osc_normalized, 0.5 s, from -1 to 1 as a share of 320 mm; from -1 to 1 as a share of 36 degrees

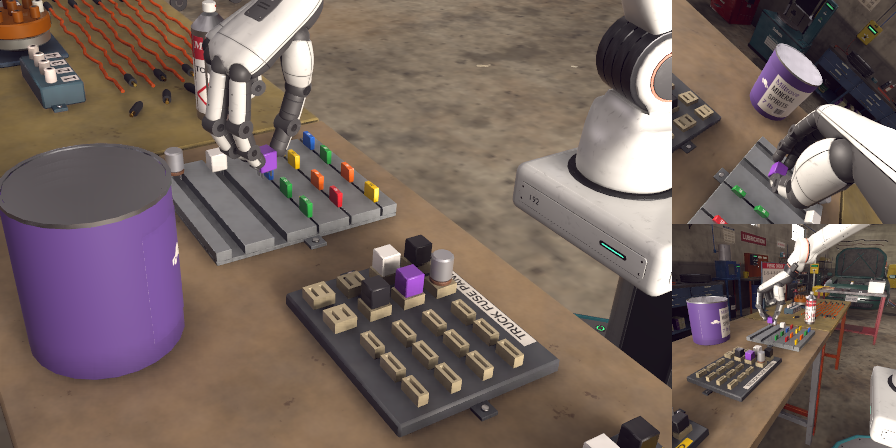R 619 -85 94, 0 -2 -100, 99 15 -1, 17, tips 22 49 176, 33 87 178, 8 87 177, -14 59 80, -31 59 73. Base. Camera 1001 733 532, -43 -74 -52, -87 50 2

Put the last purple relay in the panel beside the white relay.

[-0.024, 0.379, -0.003, 0.007, -0.006, -0.137, 0.97, 0.000, 0.000, 0.000, 0.000, 0.000, 0.000, 0.000, 0.000, 0.000, -0.002, 0.005, -0.002, 0.000, 0.000, 0.000, 0.000, 0.000, 0.000]
